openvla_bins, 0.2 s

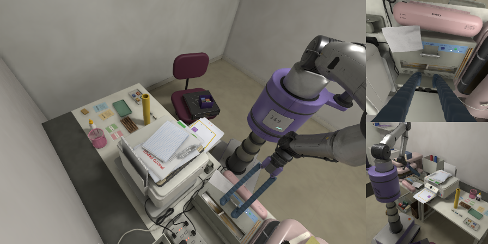R 229 408 874, -56 77 31, 65 64 -41, 43. Camera 1069, 12 -62 -78

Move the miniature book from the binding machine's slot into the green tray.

124 136 136 122 119 132 50
